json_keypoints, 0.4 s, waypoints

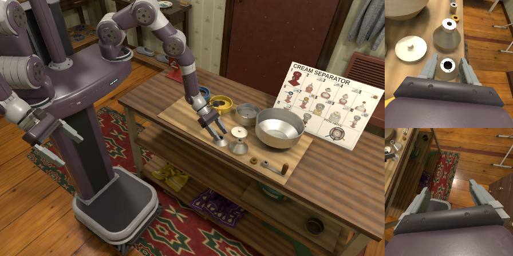R 270 -252 310, 64 24 -73, 35 -94 0, 94. L 508 327 51, 79 -10 -61, -12 -99 0, 52. Base. Camera 900 -514 933, -41 61 -68, 83 56 1
{"right": {"points": [192.9, -280.9, 397.5, 249.4, -198.7, 309.7, 289.7, -305.3, 309.7]}, "left": {"points": [413.1, 338.4, 123.8, 503.2, 291.1, 50.7, 512.0, 362.8, 50.8]}, "base": [0.0, 0.0, 0.000]}

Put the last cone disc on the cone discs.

{"right": {"points": [192.8, -280.9, 397.3, 249.3, -198.7, 309.6, 289.6, -305.3, 309.7]}, "left": {"points": [414.3, 337.7, 121.0, 505.6, 300.6, 47.7, 511.9, 352.4, 47.9]}}
